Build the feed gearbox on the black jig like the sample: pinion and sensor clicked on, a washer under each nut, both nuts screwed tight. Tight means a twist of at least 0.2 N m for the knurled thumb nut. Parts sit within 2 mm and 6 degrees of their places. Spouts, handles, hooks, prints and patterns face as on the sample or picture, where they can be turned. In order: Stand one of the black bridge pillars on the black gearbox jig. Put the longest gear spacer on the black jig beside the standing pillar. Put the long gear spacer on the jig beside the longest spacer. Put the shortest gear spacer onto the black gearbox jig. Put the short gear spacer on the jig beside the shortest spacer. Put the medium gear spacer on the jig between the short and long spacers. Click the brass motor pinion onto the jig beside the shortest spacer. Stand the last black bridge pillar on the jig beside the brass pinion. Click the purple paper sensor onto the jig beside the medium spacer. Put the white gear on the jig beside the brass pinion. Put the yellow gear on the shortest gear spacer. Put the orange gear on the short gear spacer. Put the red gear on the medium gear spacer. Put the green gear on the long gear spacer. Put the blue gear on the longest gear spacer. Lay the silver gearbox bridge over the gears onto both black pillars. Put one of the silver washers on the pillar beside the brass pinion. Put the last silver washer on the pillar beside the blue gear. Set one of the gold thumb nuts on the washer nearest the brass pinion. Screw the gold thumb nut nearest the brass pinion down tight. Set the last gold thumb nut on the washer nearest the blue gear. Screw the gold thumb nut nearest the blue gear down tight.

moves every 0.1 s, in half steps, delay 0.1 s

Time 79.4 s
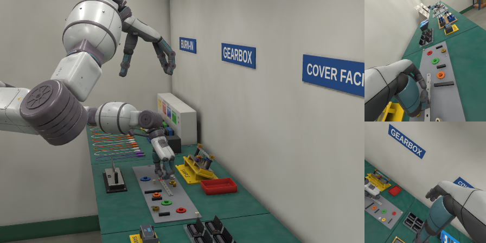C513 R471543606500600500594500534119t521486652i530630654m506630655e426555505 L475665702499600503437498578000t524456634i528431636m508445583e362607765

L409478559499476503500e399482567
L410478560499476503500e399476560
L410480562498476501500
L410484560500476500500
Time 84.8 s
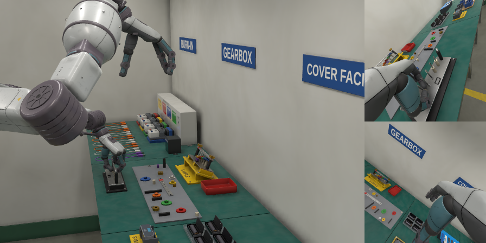C513 R471543606500600500594500534119t521486652i530630654m506630655e427555505 L421670737498600500410498543000t525457634i527431636m508445583e297592792

hold
Lt500496498
L500498500t500498499i500501499
Lt500501500i500499500
L500496500
L500488500i500499500
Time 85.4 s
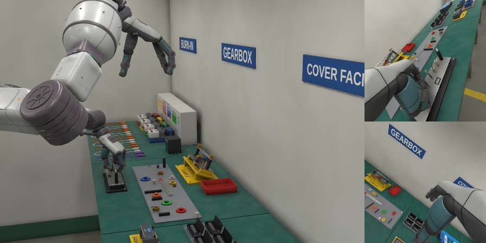C513 R471543606500600500594500534119t521486652i530630654m506630655e427555505 L421670737498600500410498543000t525457634i527431636m508445583e297592792

L500478500t500503500i500496500m500500503
L500460500t500506500i499492500m500500506
L499444498t500507500i499491500m500500507
L504444494t499504500m500500506
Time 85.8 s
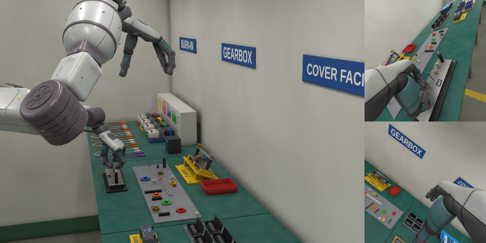C513 R471543606500600500594500534119t521486652i530630654m506630655e427555505 L421663737498600500410498543006t525461633i527424636m508446587e297589793

L512456487500498500500t499500500m500500504
L526472468
L543486449500498500500
L560498432500496500500m500500501
